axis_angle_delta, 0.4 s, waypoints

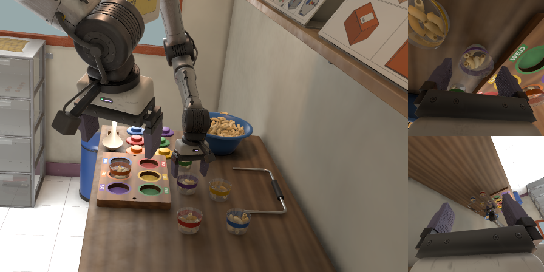R 255 -506 472, 2 31 -95, -100 7 0, 94. L 215 199 71, 0 0 -100, -81 -59 0, 86. Base. Camera 503 -1142 775, -17 91 -39, 96 24 13

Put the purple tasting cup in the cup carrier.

right position: 0.0 0.0 0.0
left position: -0.2 0.0 -2.9; gripper: 8.2
base: 0.0 0.0 0.0
